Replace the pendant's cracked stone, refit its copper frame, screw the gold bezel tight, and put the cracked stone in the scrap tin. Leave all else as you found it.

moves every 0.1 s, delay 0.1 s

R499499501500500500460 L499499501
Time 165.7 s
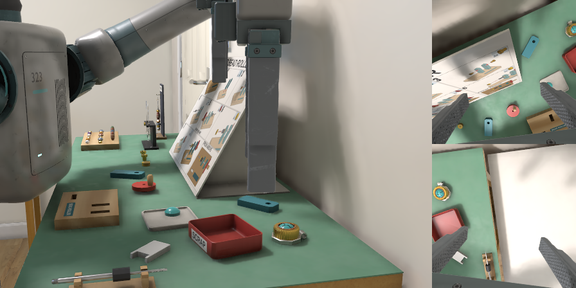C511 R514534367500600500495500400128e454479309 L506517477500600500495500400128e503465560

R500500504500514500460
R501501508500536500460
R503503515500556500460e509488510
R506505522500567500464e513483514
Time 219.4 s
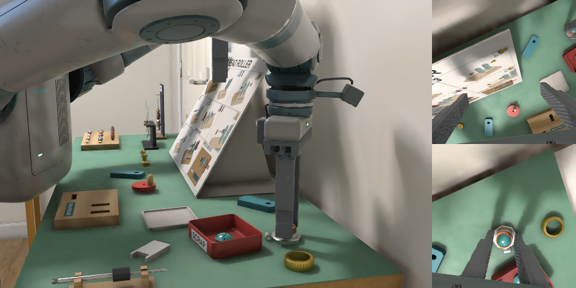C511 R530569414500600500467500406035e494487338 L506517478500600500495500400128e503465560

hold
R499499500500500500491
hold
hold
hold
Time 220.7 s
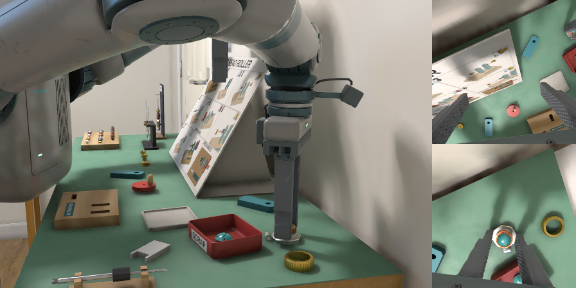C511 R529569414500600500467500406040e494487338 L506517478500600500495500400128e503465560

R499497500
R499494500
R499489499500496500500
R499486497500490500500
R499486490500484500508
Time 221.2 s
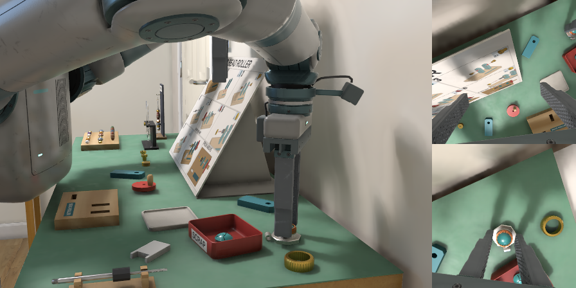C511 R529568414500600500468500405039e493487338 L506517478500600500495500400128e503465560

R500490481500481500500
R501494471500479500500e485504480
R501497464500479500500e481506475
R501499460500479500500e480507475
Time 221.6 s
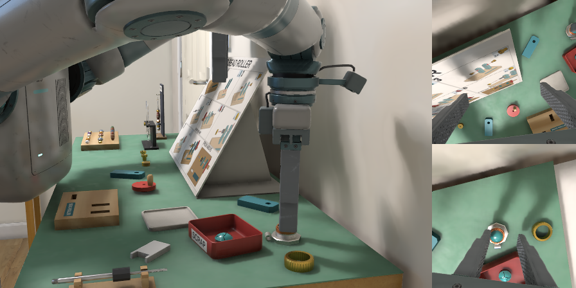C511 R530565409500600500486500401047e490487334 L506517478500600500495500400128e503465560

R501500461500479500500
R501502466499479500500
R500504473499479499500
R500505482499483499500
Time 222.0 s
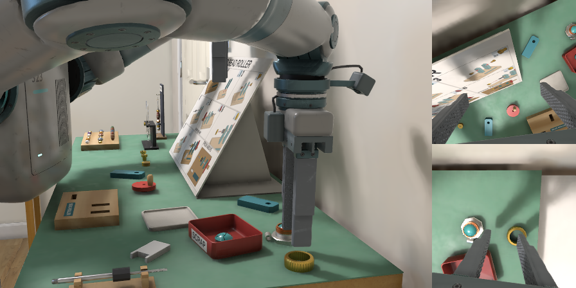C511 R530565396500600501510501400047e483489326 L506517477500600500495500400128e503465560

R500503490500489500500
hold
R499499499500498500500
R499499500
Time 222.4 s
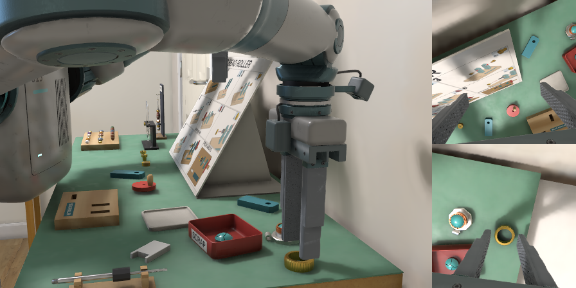C511 R531566392500600500525500403047e481491323 L506517477500600500495500400128e503465560

hold
R499500500
R499505500
R499510500
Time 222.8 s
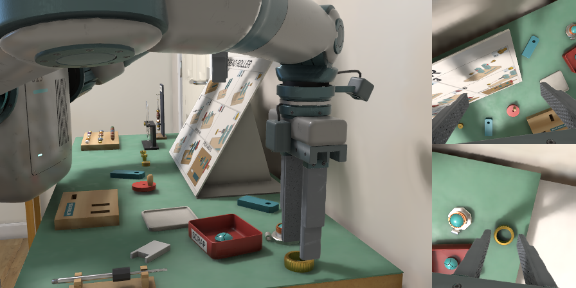C511 R530566391500600500525500403047e481491323 L506517477500600500495500400128e503465560

R499511500
R499510500
R499506500
R499503501
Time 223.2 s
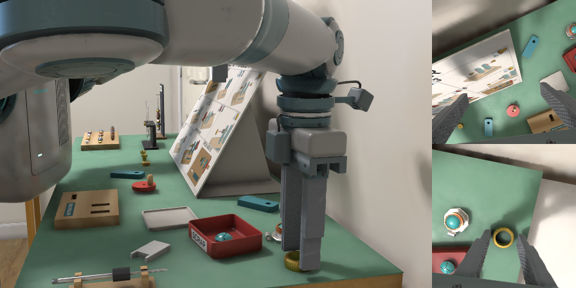C511 R530569391500600500525500403047e481493322 L506517477500600500495500400128e503465560

R499501501
hold
R499499501500500500460
R499499501500500500460
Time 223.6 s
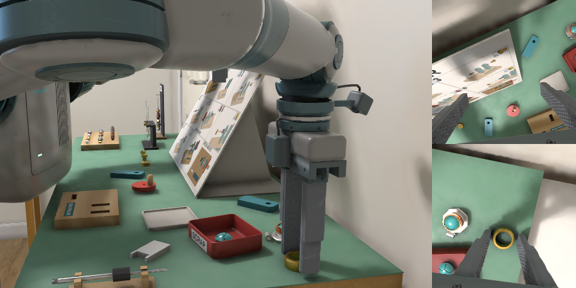C511 R530571391500600500525500403047e481494322 L506517477500600500495500400128e503465560

R499499500500500500461
hold
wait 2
R499491501500494500500
R499484502500487500500
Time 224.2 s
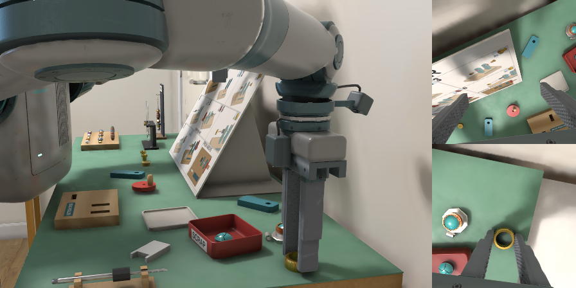C511 R530571391500600500525500403037e481494322 L506517477500600500495500400128e503465560

R499476509500482500500e503488506
R498475517500479500500
R497481529499479500500
R497488539499479500500
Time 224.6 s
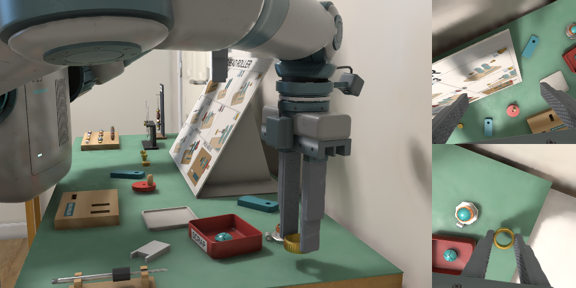C511 R530564394500600500543500410037e482491323 L506517477500600500495500400128e503465560

R497495545500479500500
R497498544500479500500e525496530
R497501538501479500500e521498526
R497501530501480500500
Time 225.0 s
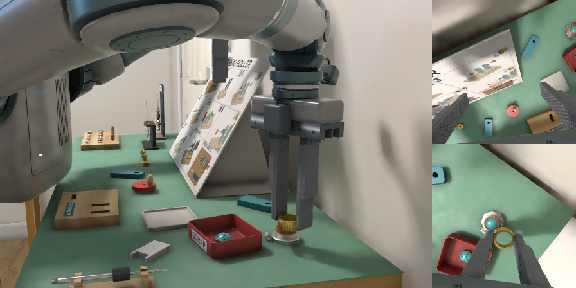C511 R530563406500600500561500421037e489489332 L506517478500600500495500400128e503465560

R498501519501485500500
hold
R499500504
hold
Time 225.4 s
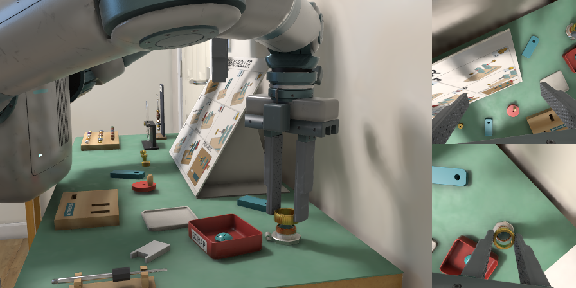C511 R529563413500600500575500433037e493488337 L506517478500600500495500400128e503465560

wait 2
R499503500
R499507500
R499510500
R499510500
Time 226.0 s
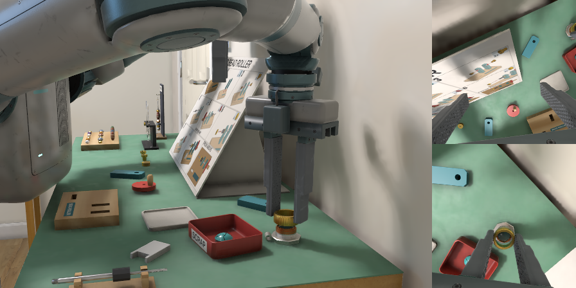C511 R529564414500600500575500434037e493489337 L506517478500600500495500400128e503465560

R499509501
R499507501
R499505501
R499503500
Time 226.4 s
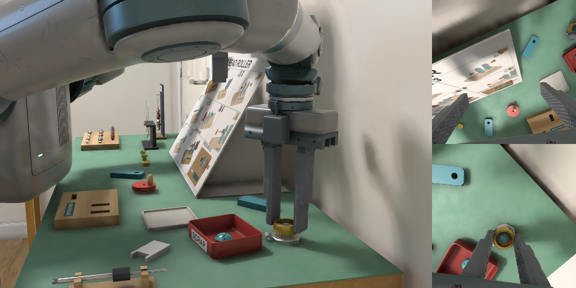C511 R529567414500600500575500434037e494491337 L506517478500600500495500400128e503465560

R499502500
hold
hold
hold
R499502500
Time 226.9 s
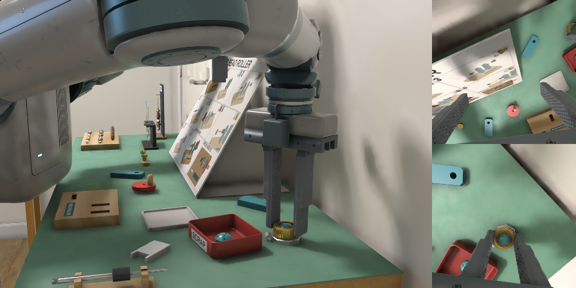C511 R529568414500600500575500434037e494492337 L506517478500600500495500400128e503465560

R499504500500504500500
R499504500500523500500
R499504500500546500500e501496503
R499504500500564500500e501494504
R499504500500572500500e500491504
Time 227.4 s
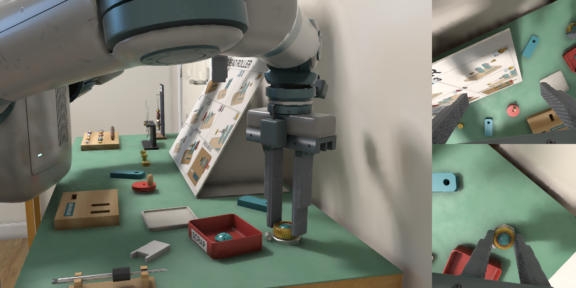C511 R529568414500600500561500420037e494491337 L505517478500600500495500400128e503465560

R499504500500575500500e500492504
R499504500500576500500e500492504
R499504500500577500500e500493503
R499504500500577500500e500493503
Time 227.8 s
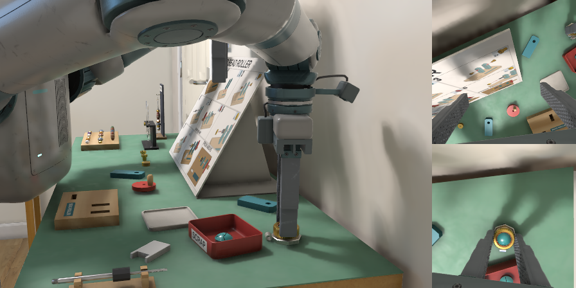C511 R529568414500600500496500400037e494487338 L505517478500600500495500400128e503465560

R499504500500577500500e500492504
R499504500500576500500e500492504
R499504500500576500500e500491504
R499504500500576500500e500491504
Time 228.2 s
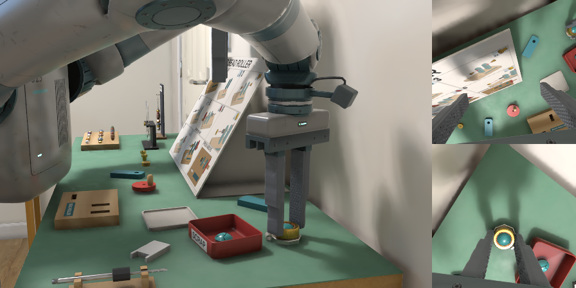C511 R529568414500600500417500445037e493484339 L505517478500600500495500400128e503465560

R499504500500577500500e500490505
R499504500500577500500e499490504
R499504500500577500500e499489505
R499504500500577500500e499489506
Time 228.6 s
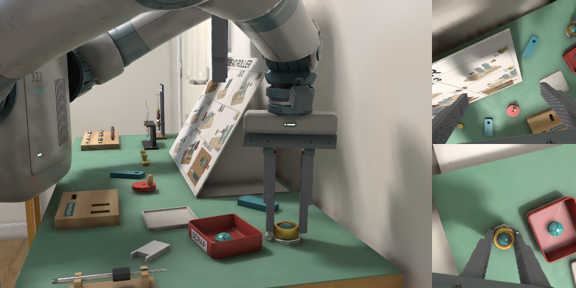C511 R529569414500600500403500525037e493480340 L505517478500600500495500400128e503465560

R499504500500577500500e499488506
R499504500500577500500e499488507
R499504500500576500500e500487509
R499504500500576500500
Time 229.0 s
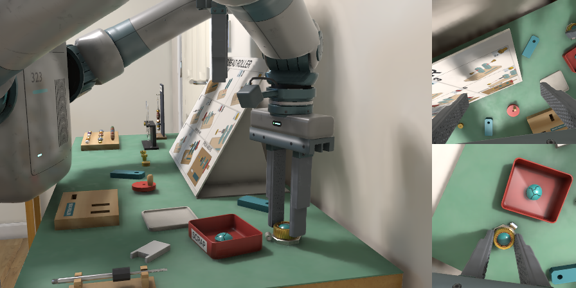C511 R529569414500600500454500589037e492475342 L505517478500600500495500400128e503465560

R499503500500576500500
R499503500500577500500
R499503500500577500500e499484512
R499503500500573500500
